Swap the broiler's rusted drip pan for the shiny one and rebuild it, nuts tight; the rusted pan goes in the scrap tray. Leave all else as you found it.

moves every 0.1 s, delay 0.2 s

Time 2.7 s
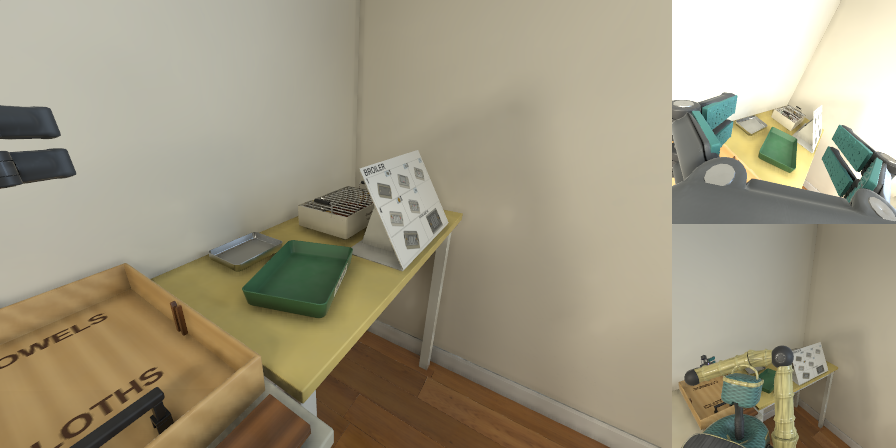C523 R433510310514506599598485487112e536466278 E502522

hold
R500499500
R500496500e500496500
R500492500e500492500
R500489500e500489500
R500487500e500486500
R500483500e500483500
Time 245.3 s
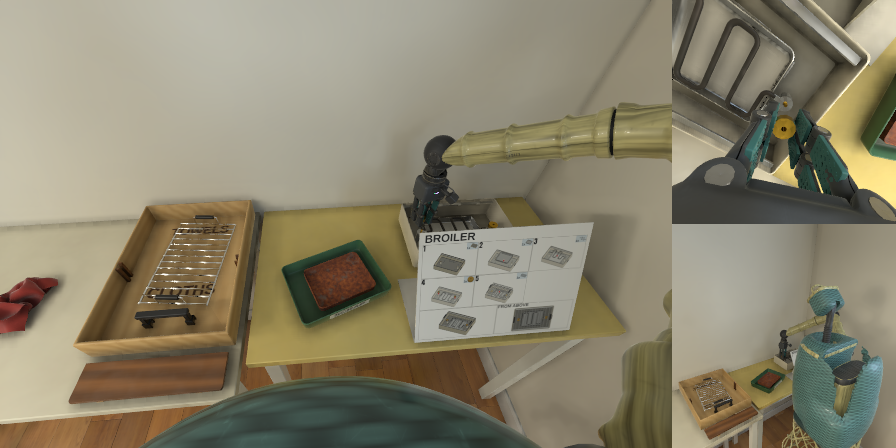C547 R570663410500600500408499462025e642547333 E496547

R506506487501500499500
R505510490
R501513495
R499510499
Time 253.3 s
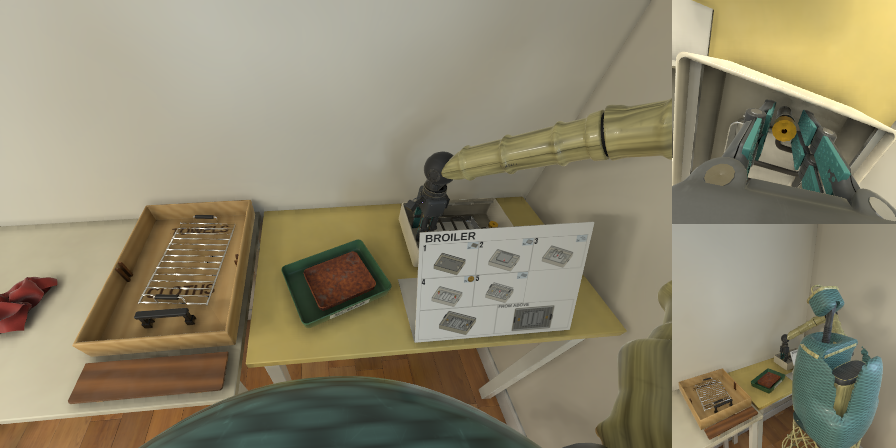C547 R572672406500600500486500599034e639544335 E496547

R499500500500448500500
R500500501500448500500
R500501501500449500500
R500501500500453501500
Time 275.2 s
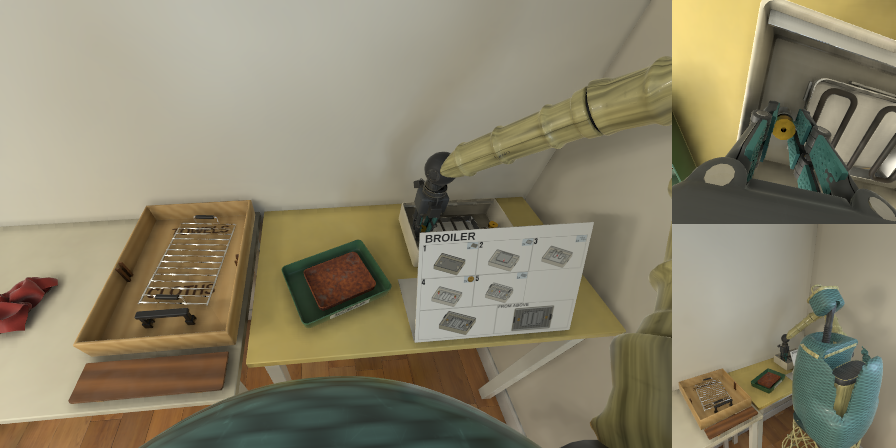C547 R572672407500600501600500498024e626531340 E496547

R500504497499537500500
R500504497499536500500e482490506
R500504497499535500500e481490506
R500504497499535500500e482491505
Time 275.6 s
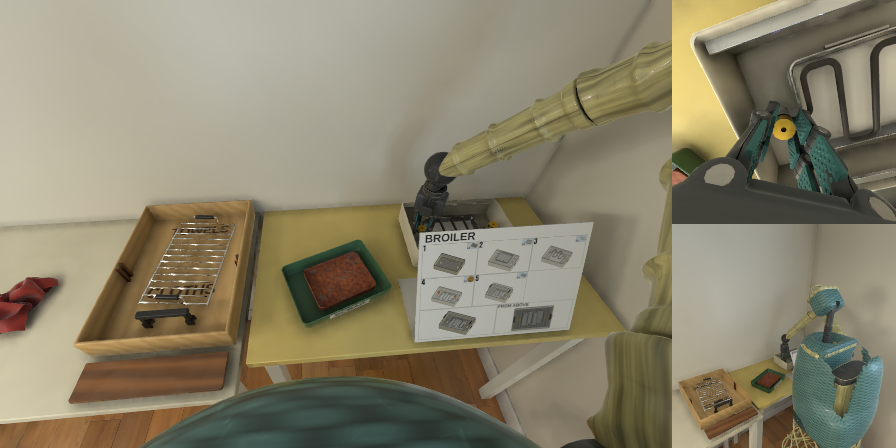C547 R572672407500600501584500446024e620526342 E496547

R500504497499536500500e482491505
R500504497499536500500e480491506
R499504497499535500500
R499504497499535500500
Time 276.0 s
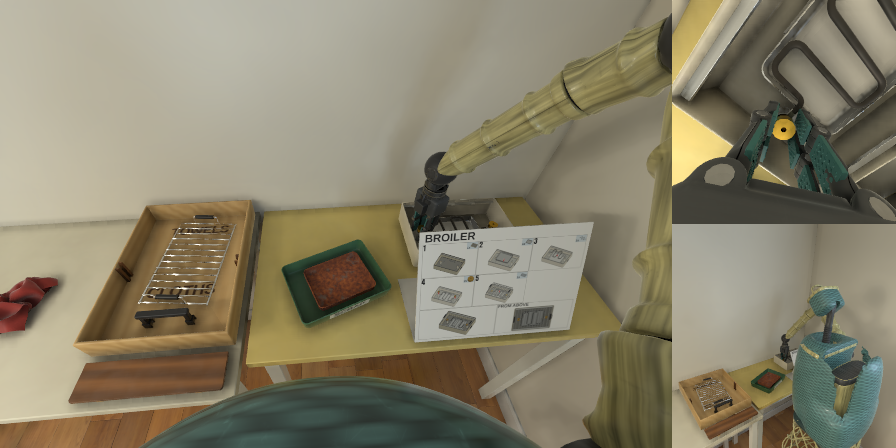C547 R572673407500600501547501412024e612521343 E496547

R499504497499535500500
R499504498500535499500
R499504498500535499500
R499504498499535500500
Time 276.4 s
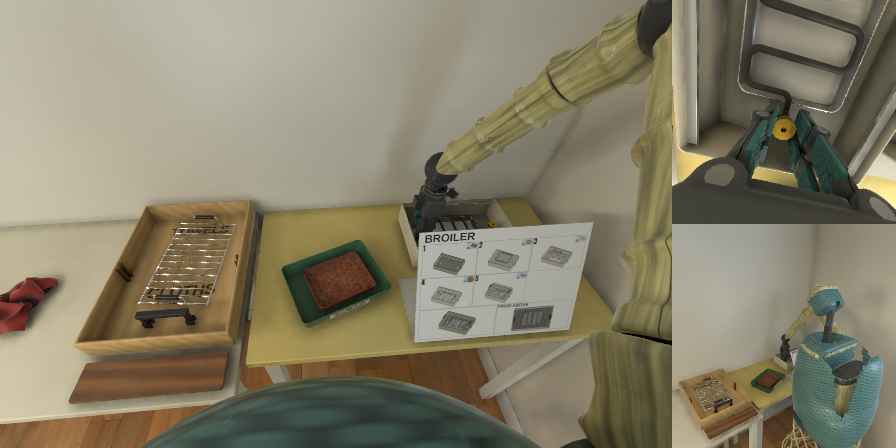C547 R572673407500600501498501400024e604517345 E496547

R499503498499536500500
R500504498499536500500
R499504498500531500500
R499504498500523500500
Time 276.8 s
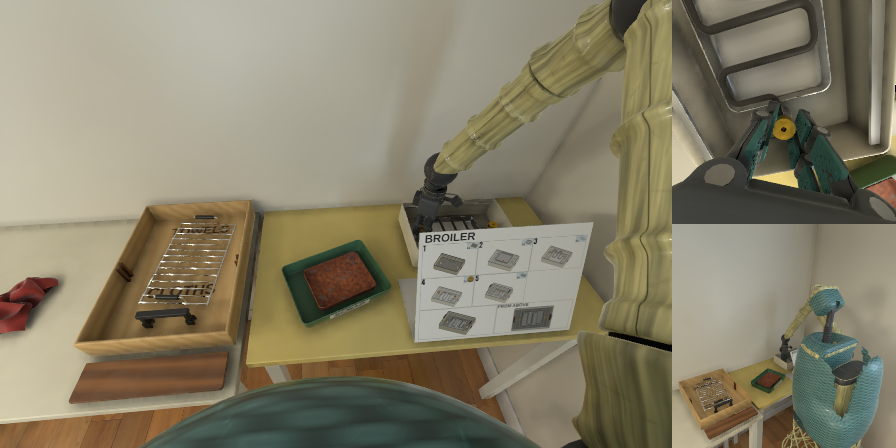C547 R572673407501600501450501413024e595513347 E496547

R500500500500491500500
hold
hold
hold
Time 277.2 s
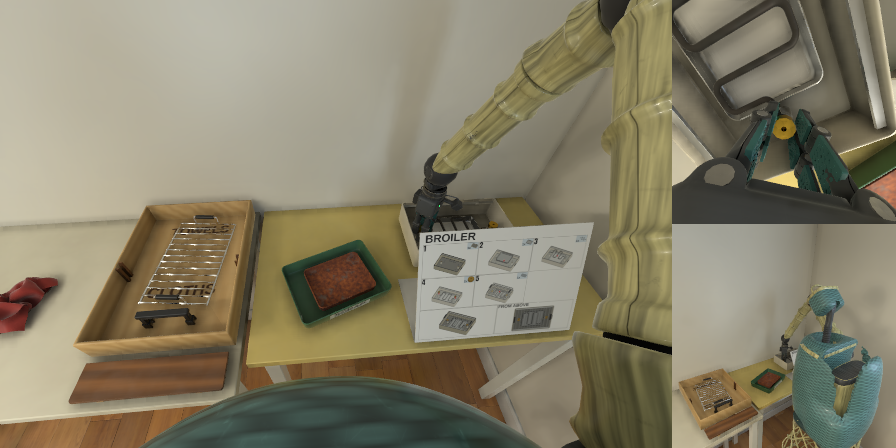C547 R572673407501600501443501418024e591512347 E496547

hold
R500500500500500500510
hold
hold
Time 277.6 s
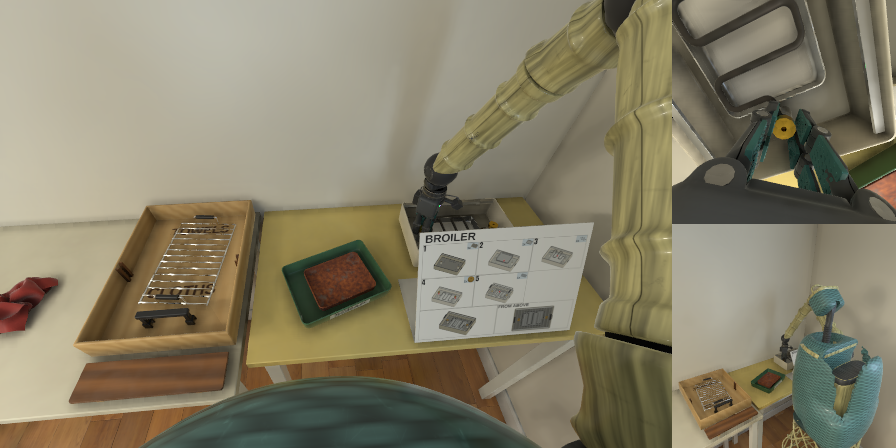C547 R572673407501600501443501418024e592513347 E496547

hold
R500494500
R500482500
R499472500
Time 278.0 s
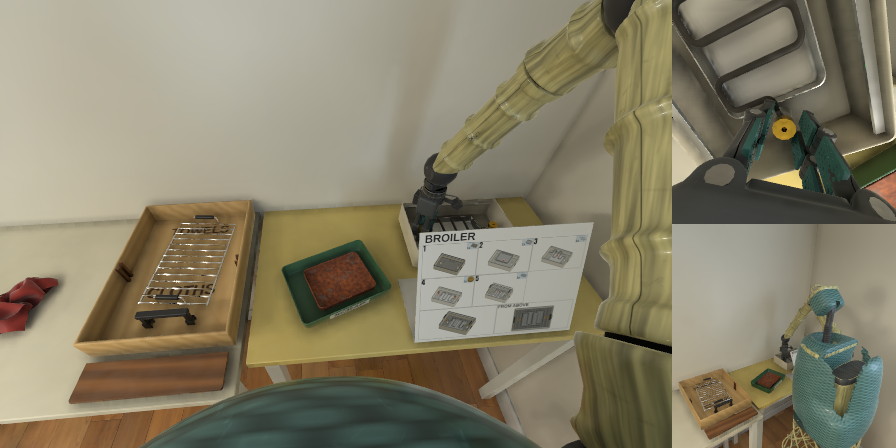C547 R572673407501600501443501418034e592513347 E496547

R497466499
R492468499499496501500
R481473498499489502500
R468482497500481502505
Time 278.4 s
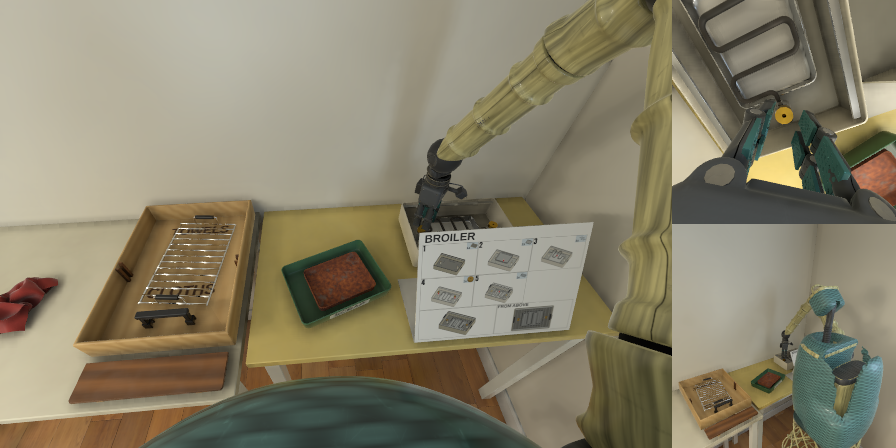C547 R571660407501600501444501417034e594505342 E496547

R455492496501474503500
R446499495501469503507
R444502494501468503500
R444503494501468504503e492511511
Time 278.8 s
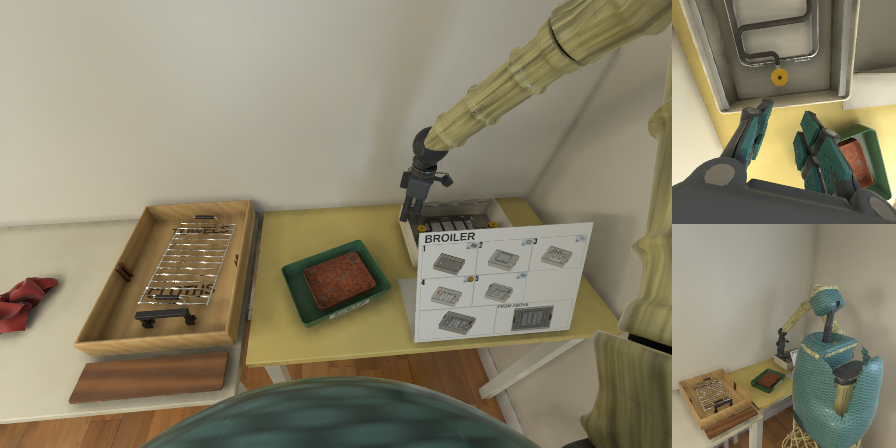C547 R556654405497600501473500404042e595502339 E496547

R445503493502468504500
R444503494503468504503
R443503494503468505500
R444502494503468505503
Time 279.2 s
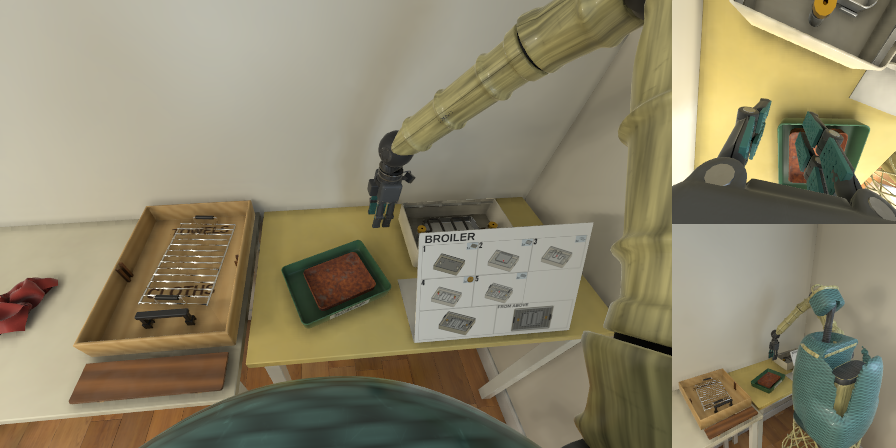C547 R532655403492600501521502402047e590506344 E496547

R445503494504468504500
R445503494505468504503
R444502494505468505500
R444502494505468505503
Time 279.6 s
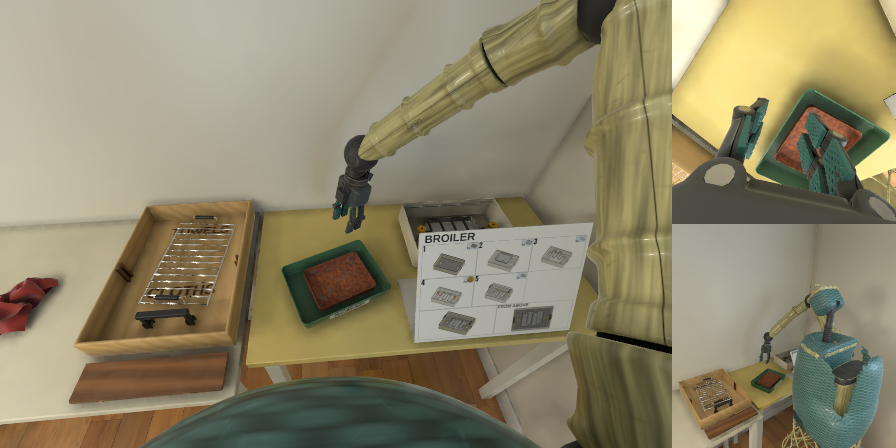C547 R508657400487599501564509424054e586514349 E496547

R445503494506468504500
R445503494507469504503e476519512
R443503494507469504500e476520512
R444503494507469504503e476522512
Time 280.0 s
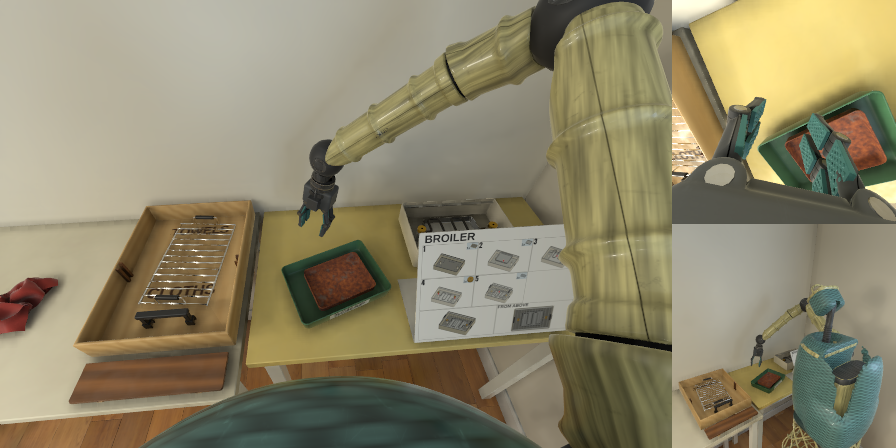C547 R484658397481598501591518463060e578523355 E496547

R445502495508469505500e476523511
R445503494508469505503e475524510
R445503494508469504500e473523509
R444503494509469504503
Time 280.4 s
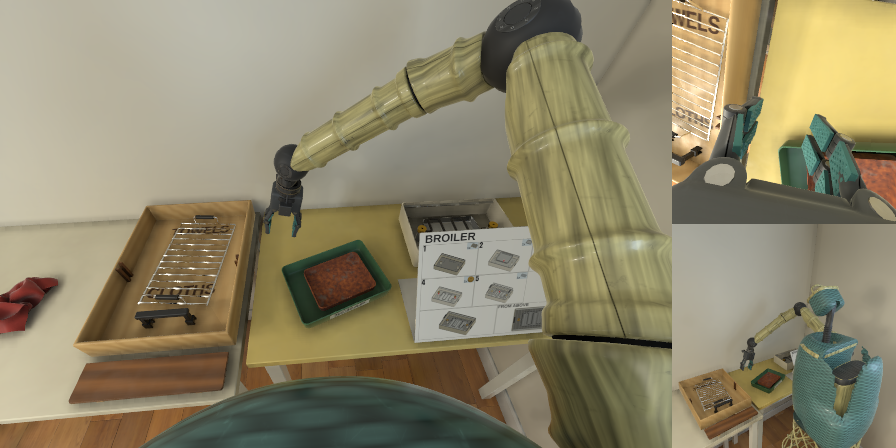C547 R460658395475597501596525510066e568531361 E496547

R444503494510469504500
R445503494510470505500
R445503494510470505503
R445503494511470504506
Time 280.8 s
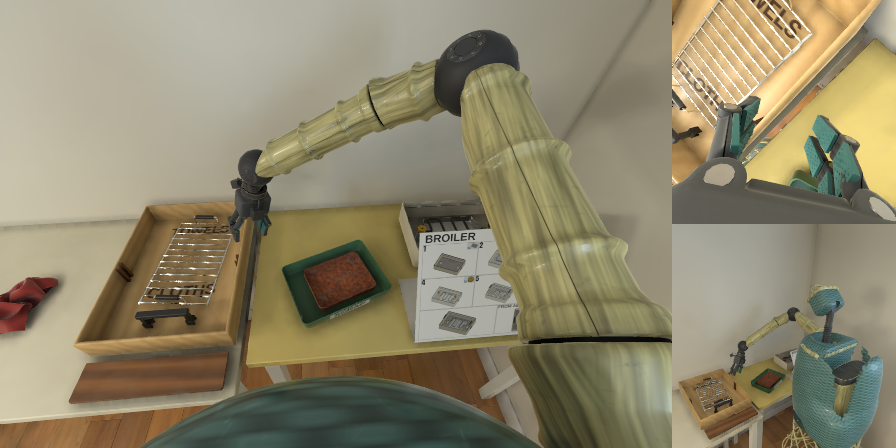C547 R436660392470595500579524556070e555542364 E496547

R444503494512470504500
R444503494512470504503
R444503494512470504500e462526497
R448508495512472504500e464525495
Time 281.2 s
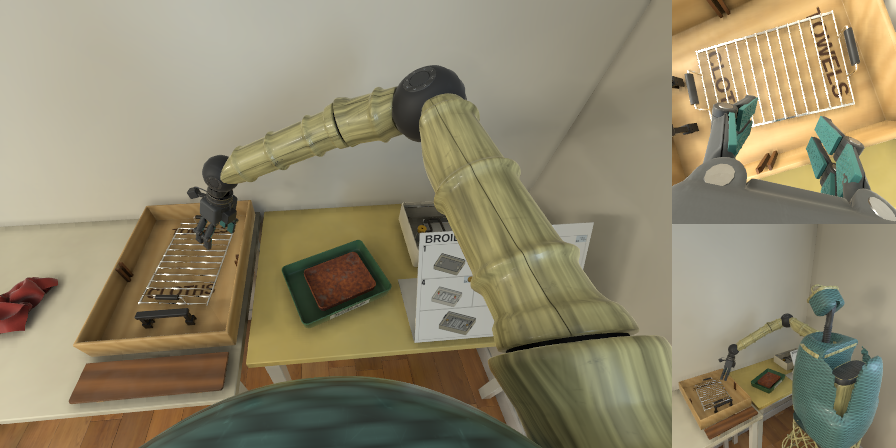C547 R412661390465594501544516588078e541554366 E496547

R456519496511477504500e467529495
R469526497508484503500e476528495
R485527498504492502500e486522497
R497520500
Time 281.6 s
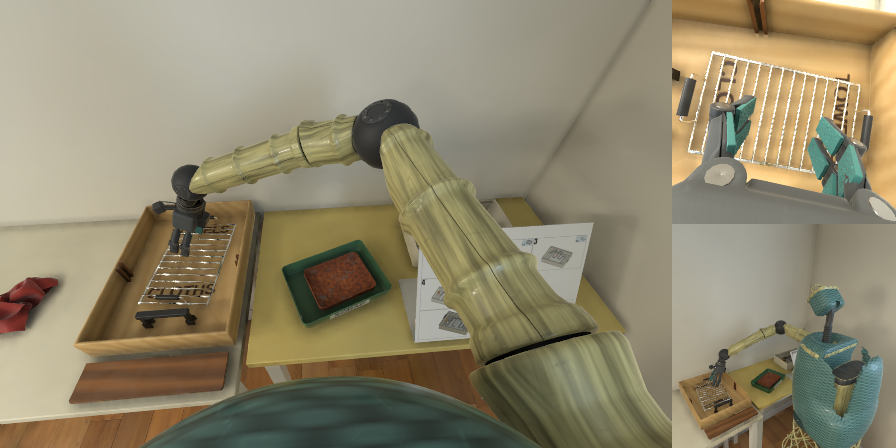C547 R391666388460592500507503600079e525567364 E496547

R501509501
hold
R500500500
hold
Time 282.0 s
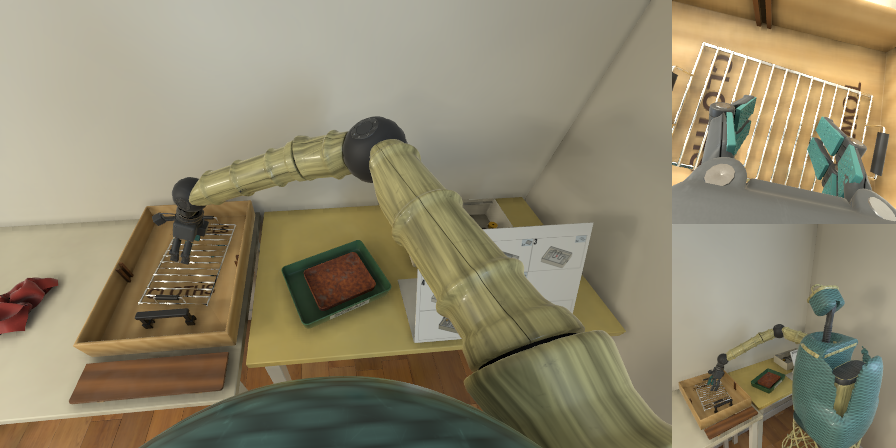C547 R389673388459591501503501600079e521574363 E496547

hold
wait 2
R496509499
R492518498
R491520498
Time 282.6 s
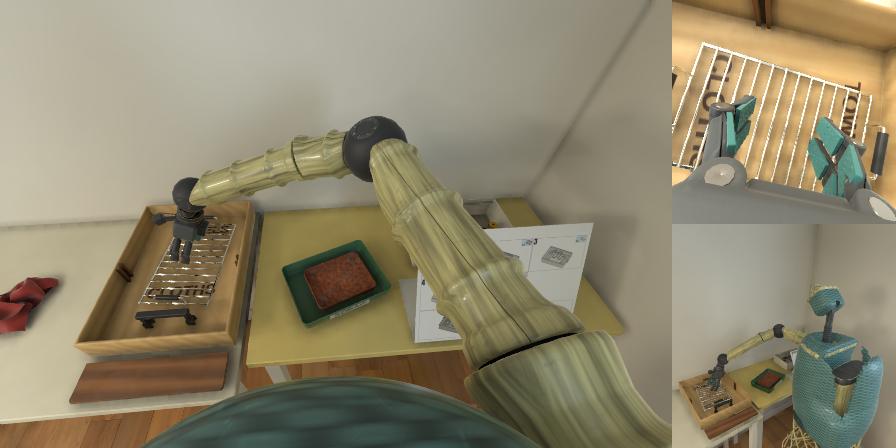C547 R389673388459591501503500600079e521574363 E496547

R493516500501500500500
R495513500
R495512499
R497508499
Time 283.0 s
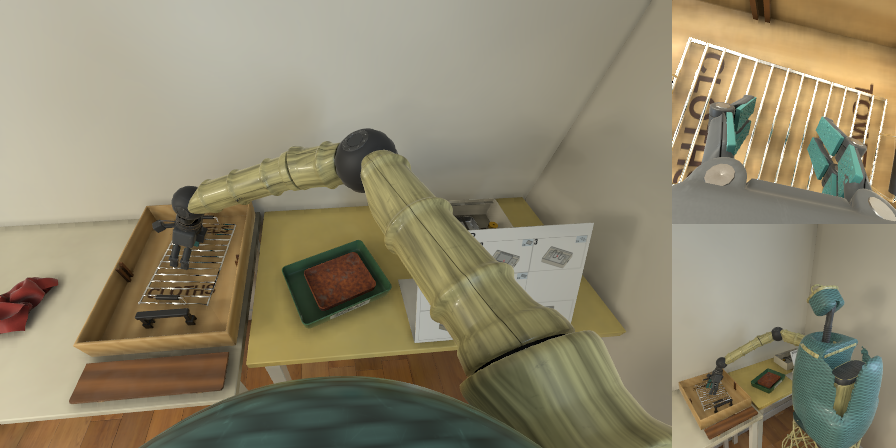C547 R386681387459591501503500600079e517579362 E496547

hold
hold
hold
R500500500500500500460
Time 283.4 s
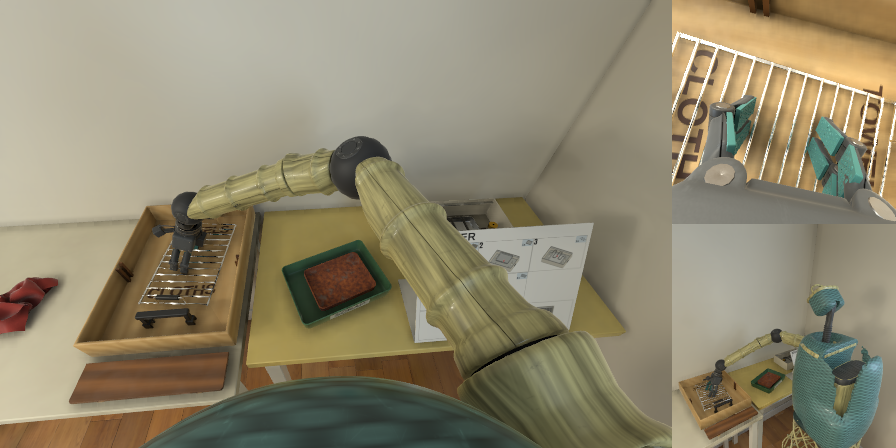C547 R384684387459591501503500600079e515582361 E496547

R500500500500500500460
R500500500500500500460
R499500499500500500490
R499500500500500500490
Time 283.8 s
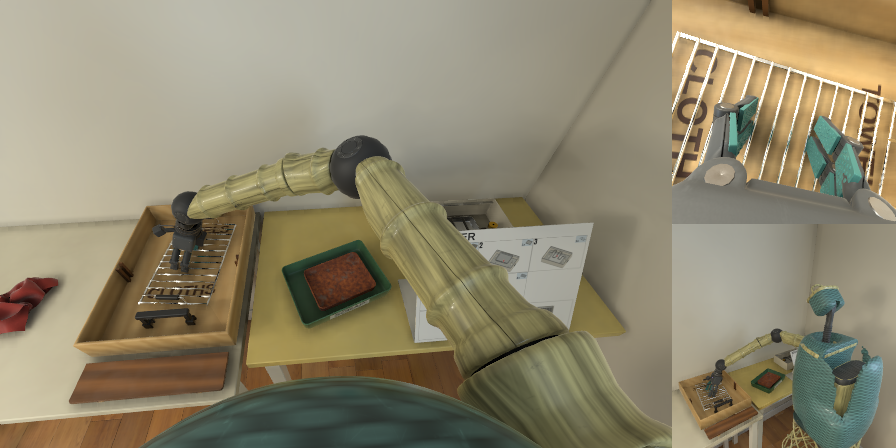C547 R384684387459591502503500600074e515582361 E496547

R500500500500500500490
hold
R500500500
hold
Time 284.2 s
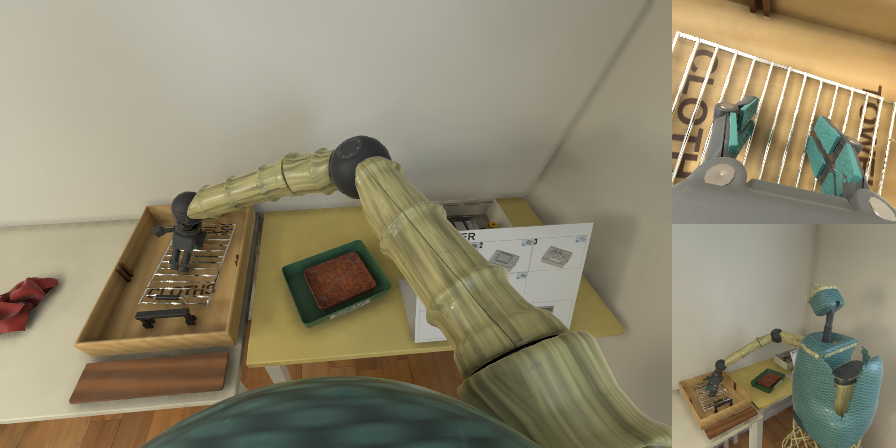C547 R384684387459591501502499600074e515582361 E496547

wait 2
R500485500
R500469500
R504453501
R509447500499501499500
R522450503499504499500e522458505
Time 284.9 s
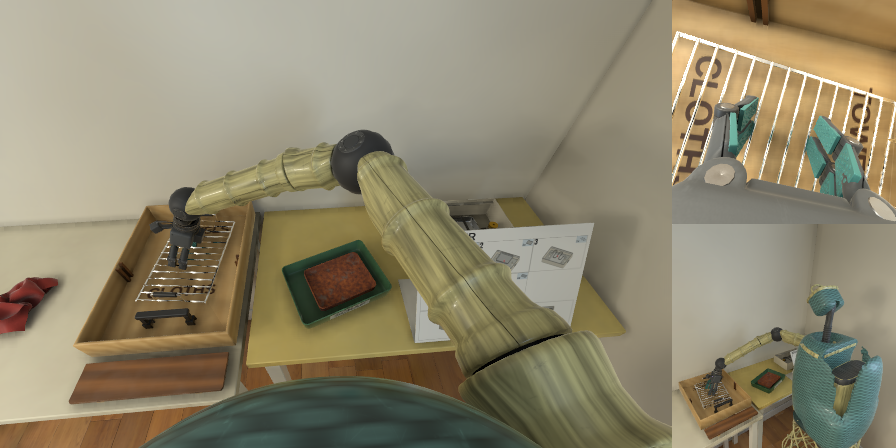C547 R384678387459591502503499600074e516578361 E496547

R536462504499507498500
R547477506499508498500
R553489506498509498500
R555496506498510498500
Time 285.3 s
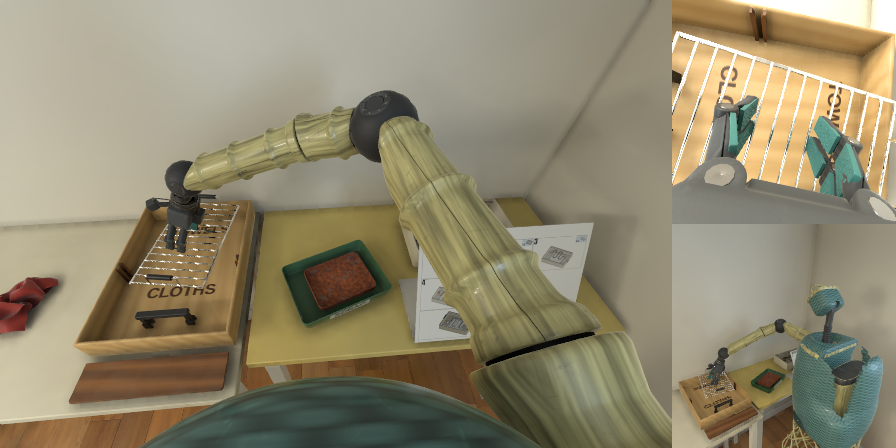C547 R393659388460592504509500600074e526561364 E496547

R556498507499510497500
R556499506499510497500
R556499506499511497500
R556499507499511498500e536477496
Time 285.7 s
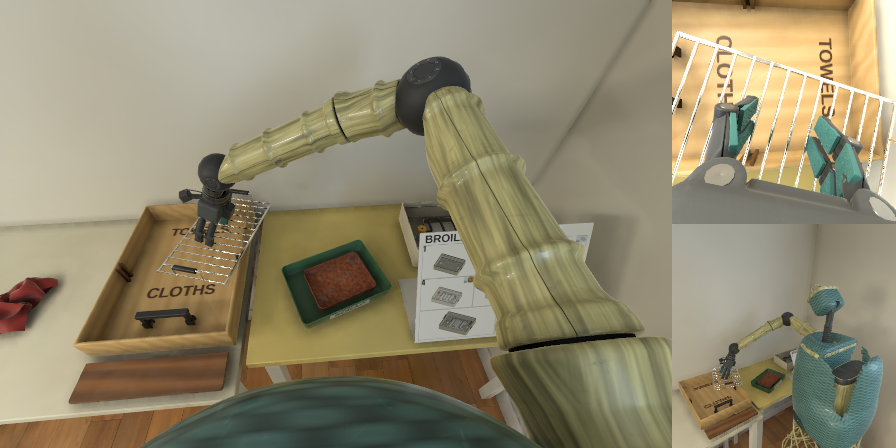C547 R416656391464593508524501597074e543550365 E496547

R556499507499510498500
R556499506499510497500
R556499506499511497500
R556499506499511498500
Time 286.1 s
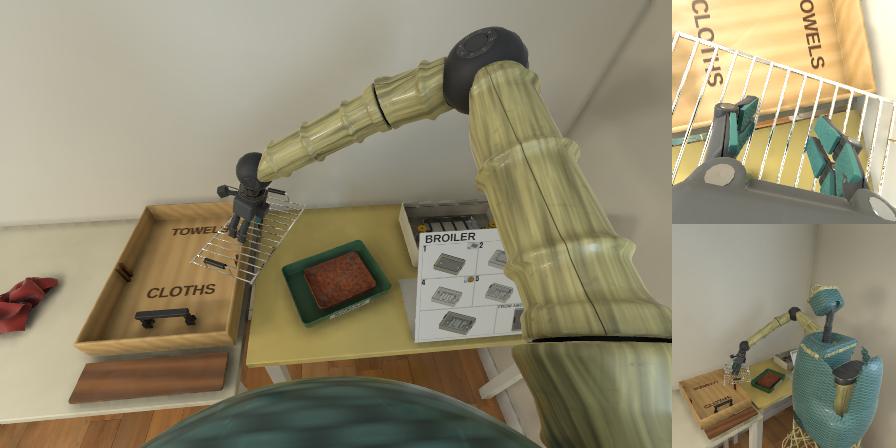C547 R440656394467594512539502592074e560540364 E496547

R556499506500510498500
R556499506500510498500
R555498507500511499500
R555498507500511499500
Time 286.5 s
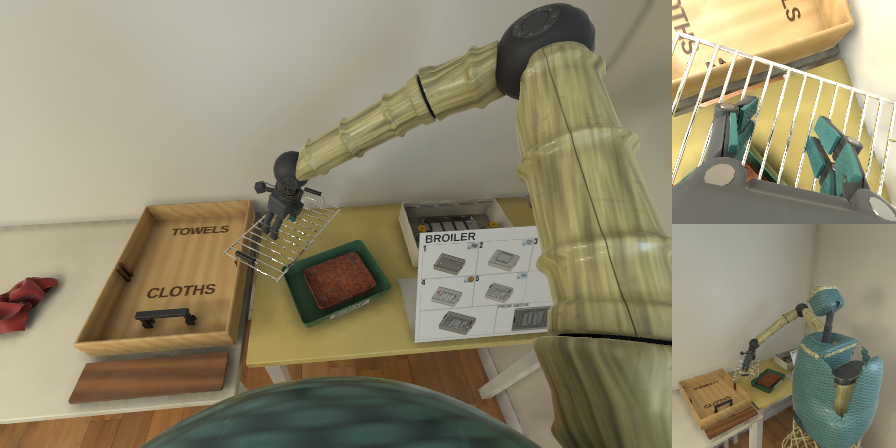C547 R464656397472594517554501584074e576533360 E496547

R555499506500511498500
R555500506500511498500
R555499506500510499500
R555499506500510499500
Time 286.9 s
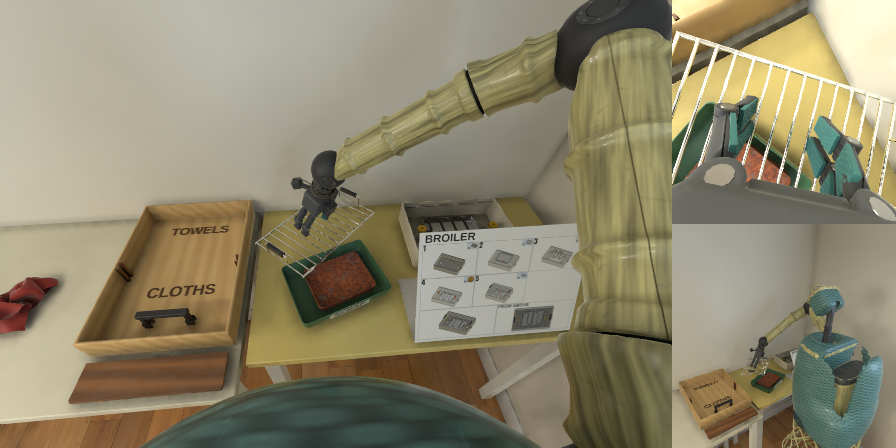C547 R488656399476595521567500574074e592529355 E496547

R555498506500511499500
R555499506501511499500
R555498506501511500500
R555499506501511500500
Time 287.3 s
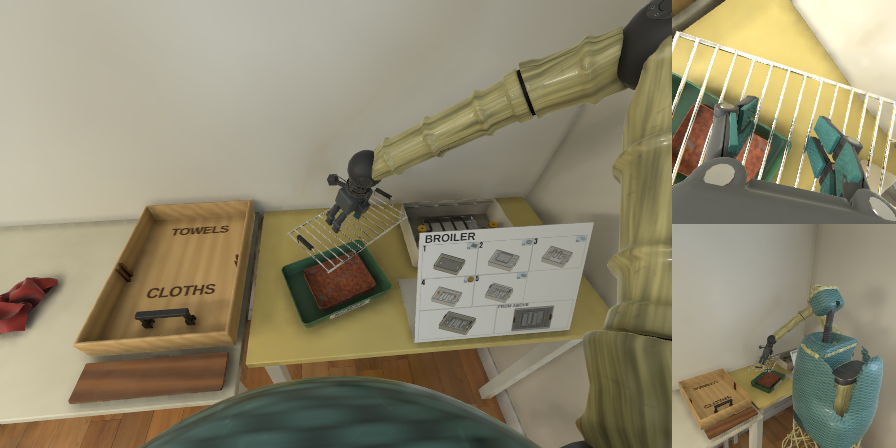C547 R511656402480595525578499563074e608527348 E496547

R555499506501511500500
R554498506501510499500
R554498506501510499500
R553498506501511500500
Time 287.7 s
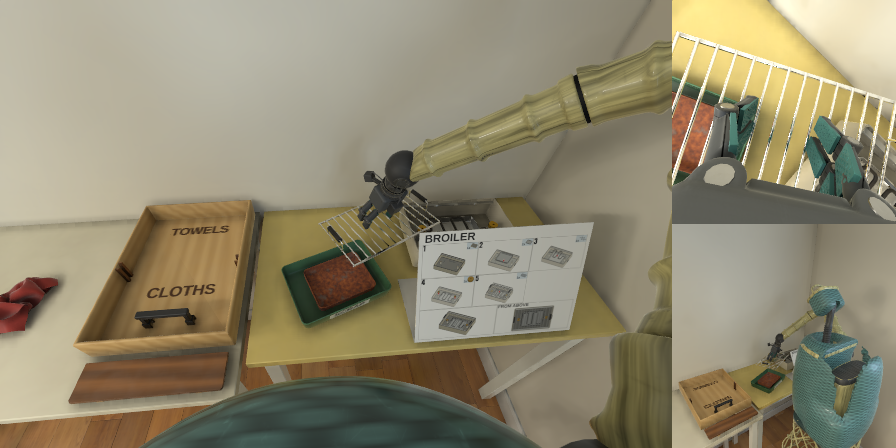C547 R535656405484594530587499549074e624526339 E496547

R554499506501511500500
R555499506502511500500
R554498506502511500500
R554498506502510500500
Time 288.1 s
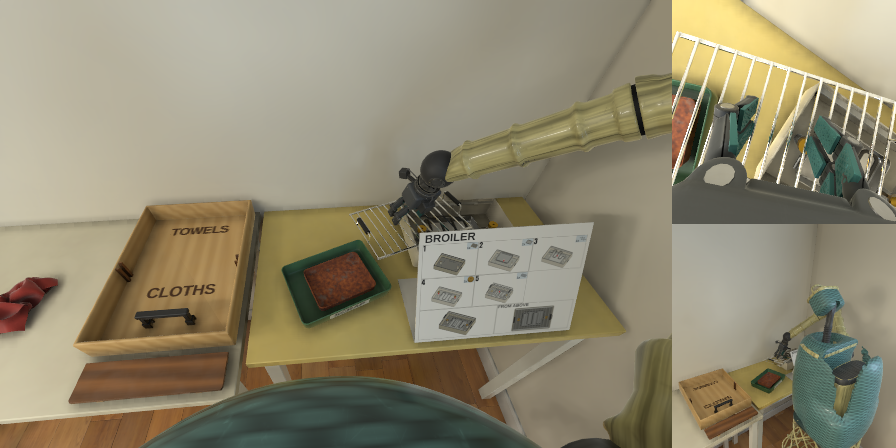C547 R559656408489594534594499535074e638528329 E496547

R553498506502510501500
R551499505502510501500
R547499505502510500500
R537498504501508500500
